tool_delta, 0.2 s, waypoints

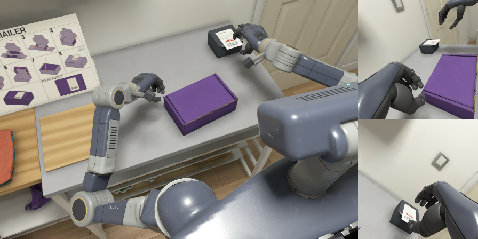R 204 713 805, -24 82 52, -34 -57 75, 40, tips 15 19 125, 21 74 125, 4 74 125, -12 75 122, -28 77 109. L -84 761 611, 38 91 14, -24 25 -94, 14, tips 15 -34 122, 21 -61 124, 4 -65 124, -12 -65 122, -27 -67 109. Base. Camera 1715, -2 83 56, 100 2 0

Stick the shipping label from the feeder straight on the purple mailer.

R462533507505499502500t500500500i500500500m500500500r500499500l500500500 L497519501499481512503t500501501i500500501m500500502r500499500l500501500 B500500500
